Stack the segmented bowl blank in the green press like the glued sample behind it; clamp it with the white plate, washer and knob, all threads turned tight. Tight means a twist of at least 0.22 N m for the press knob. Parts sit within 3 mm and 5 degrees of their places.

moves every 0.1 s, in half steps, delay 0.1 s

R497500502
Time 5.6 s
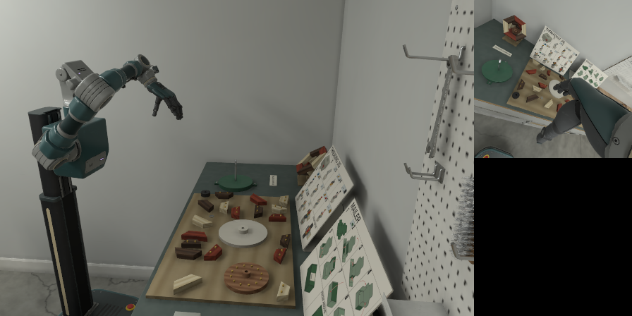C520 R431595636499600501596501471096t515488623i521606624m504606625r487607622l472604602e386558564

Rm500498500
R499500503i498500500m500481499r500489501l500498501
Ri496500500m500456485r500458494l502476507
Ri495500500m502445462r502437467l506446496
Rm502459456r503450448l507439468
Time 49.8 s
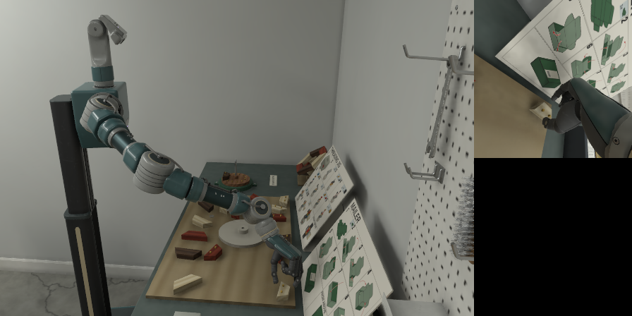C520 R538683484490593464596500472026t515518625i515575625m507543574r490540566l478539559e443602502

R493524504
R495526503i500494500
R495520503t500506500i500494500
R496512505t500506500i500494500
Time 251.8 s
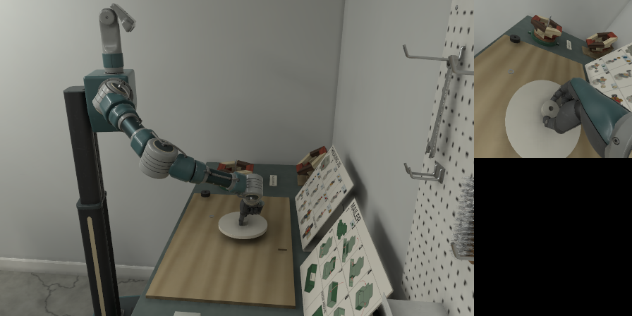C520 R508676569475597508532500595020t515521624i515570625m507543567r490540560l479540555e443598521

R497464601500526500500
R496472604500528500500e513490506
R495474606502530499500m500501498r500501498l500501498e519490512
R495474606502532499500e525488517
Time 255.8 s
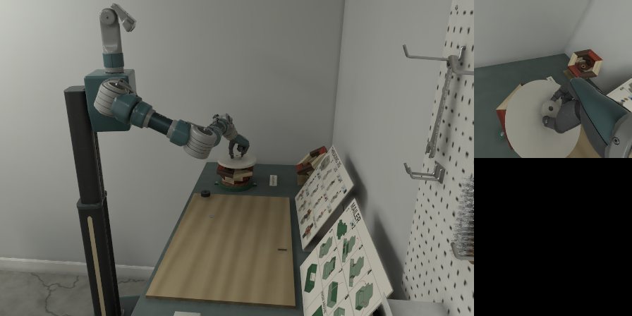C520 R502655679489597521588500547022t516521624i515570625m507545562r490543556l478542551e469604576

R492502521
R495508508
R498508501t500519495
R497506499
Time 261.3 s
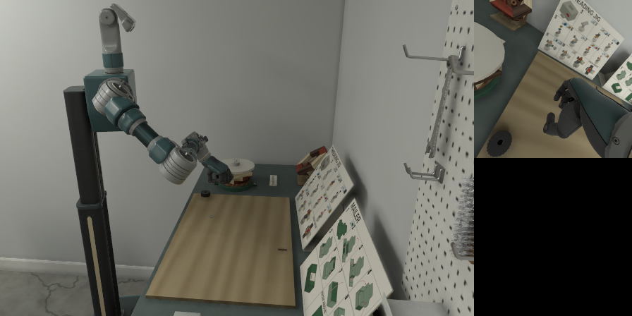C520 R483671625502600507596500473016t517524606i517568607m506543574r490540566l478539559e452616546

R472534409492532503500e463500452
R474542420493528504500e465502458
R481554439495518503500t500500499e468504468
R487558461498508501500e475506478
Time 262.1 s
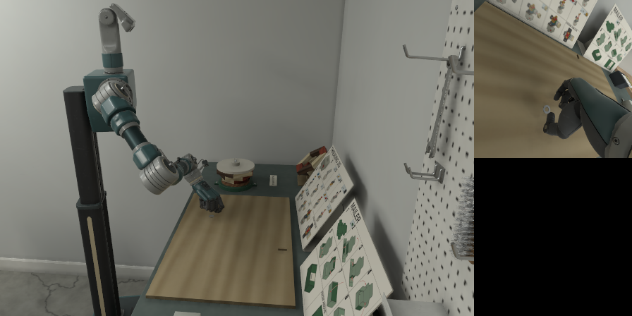C520 R475689599500600500585500447017t517525606i517569607m506543574r490540566l478539559e440619534

hold
hold
hold
hold
R499498503
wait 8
R498512501
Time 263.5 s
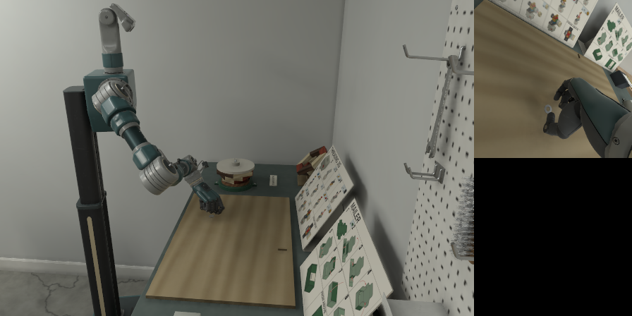C520 R475690599500600500585500448017t517525606i517569607m506543574r490540566l478539559e440619534

R497522502
R497520502
R497512502
R498508501
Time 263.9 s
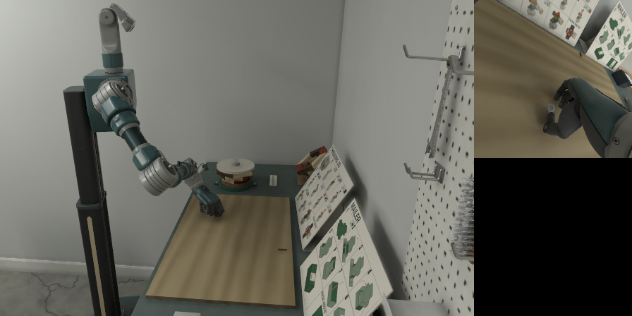C520 R475693599500600500585500448017t517525606i517569607m506543574r490540566l478539559e439620535

R498506501
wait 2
R497502502
R497504502
hold
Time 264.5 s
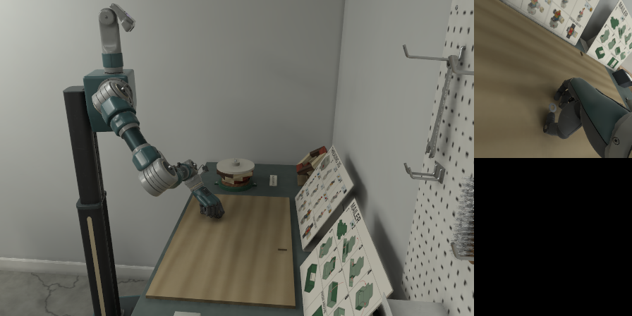C520 R475695599500600500585500448017t517525606i517569607m506543574r490540566l478539559e439621535

Ri499501502
Rt500499501
hold
Rt501502500i500498501
Rt501505500i501495500
hold
Ri500496500
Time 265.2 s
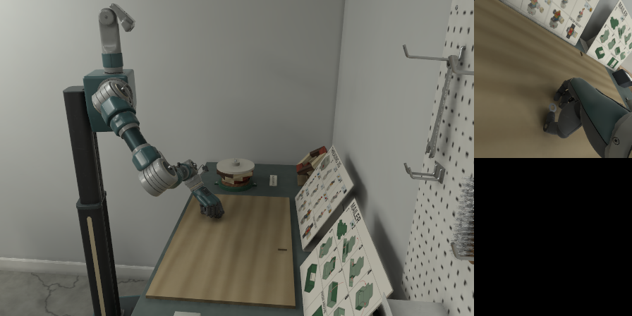C520 R476695599500600500585500448013t517527606i518567607m506543574r490540566l478539559e439621535

Ri500496501
Ri500496501
Rt500502501i500496501
Rt500503500i501496500
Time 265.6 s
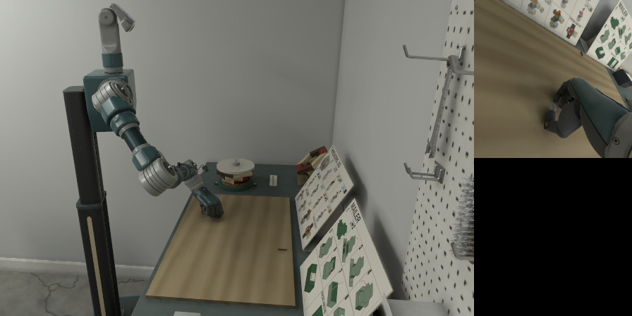C520 R476695599500600500585500448008t518529606i518563607m506543574r490540566l478539559e439621535

Rt500504500i501496500
Rt500504500i500495500
Rt500500499i500499500r500500499
Rt500502498i500497498m500500498r500500497l501500498
Rt501503498m500500497
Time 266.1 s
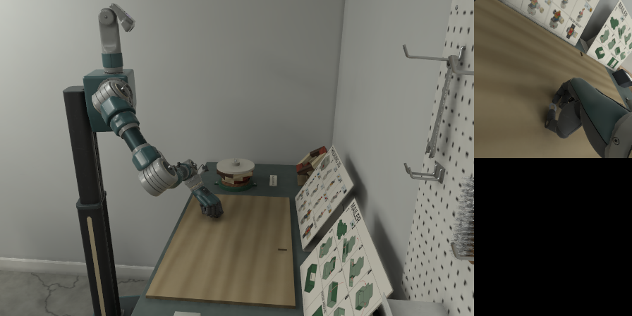C520 R476695599500600500585500448006t517531607i518561608m506543574r490540566l478539559e439621535

Ri500496499m500500497r500500497l501500497
Rm500500497r500500497
hold
Rt500503499m500500497r500500497l500500498
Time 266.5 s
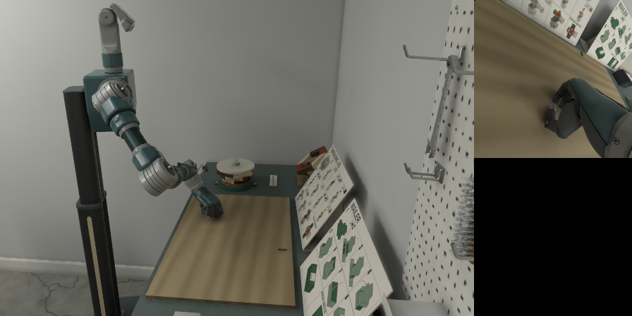C520 R475695599500600500585500448006t518532606i518561607m506543571r490540562l479539556e439621535

R497502499
R497496499m500500497r500500497l500500498
R497488499
R498482501m500501498r499501498l500501498
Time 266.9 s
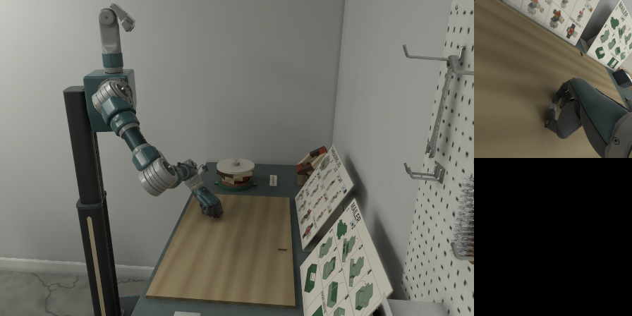C520 R475694599500600500585500448006t518532607i518561608m506543567r491540559l479539554e439621535

R498480501
R498478501
R498478504i501496498m500501499r500502499l500501500e507488496
R498486504e508490497
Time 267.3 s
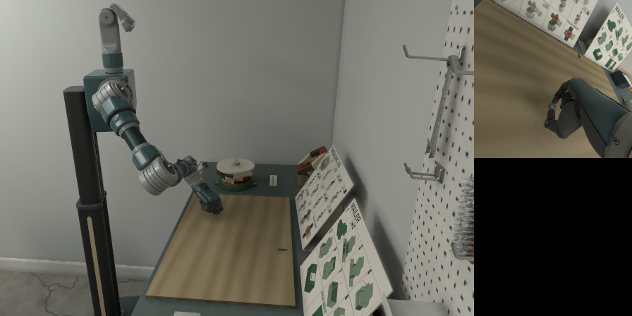C520 R475690599500600500585500448006t518531607i518561608m506544566r490541558l478540552e439619534

hold
hold
hold
R498486501
R499468503
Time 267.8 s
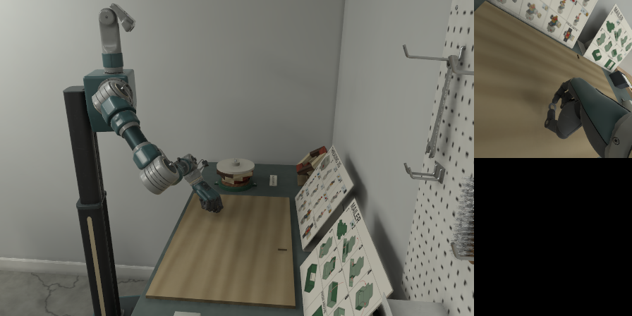C520 R475689599500600500585500448006t518531607i518561608m506545565r490543557l478541552e440618534

R502450511
R503440524500496500500
R511440548500492500500
R518446571500488500500e543496546
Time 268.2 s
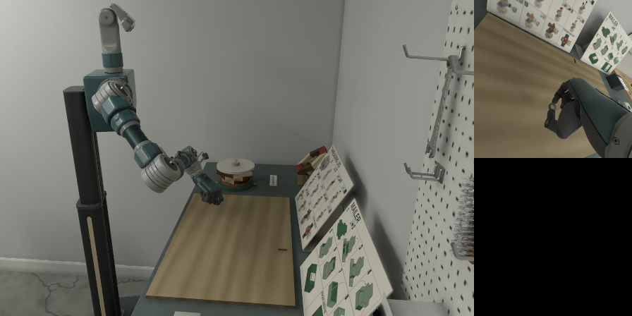C520 R476679601500600500586500449006t518531607i518561608m506545565r490543557l478541552e442616534

R522460588499484498500e548500562
R523474594499482498500e543506570
R524482596500482500500e538506573
R524480596500480500500e536500574
